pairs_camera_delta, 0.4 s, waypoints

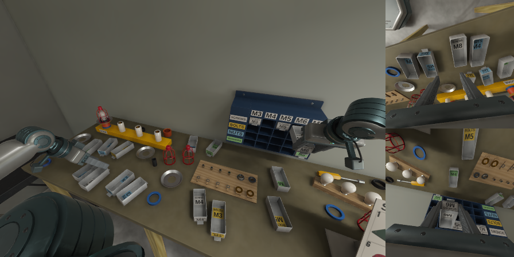R 411 71 562, 16 35 92, -96 -15 23, 51. L -417 155 688, 25 48 84, -87 -27 40, 64. Base. Head 38 34. Camera 629, 0 -83 -56

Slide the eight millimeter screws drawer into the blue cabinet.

R: position x=+0 y=+0 z=+0 rotation rx=+0.0 ry=+0.1 rz=+0.0 grip=-11 | L: position x=-79 y=+63 z=-16 rotation rx=+0.4 ry=-2.8 rz=-2.2 | base forward=+0 left=+0 turn_left=+0.0
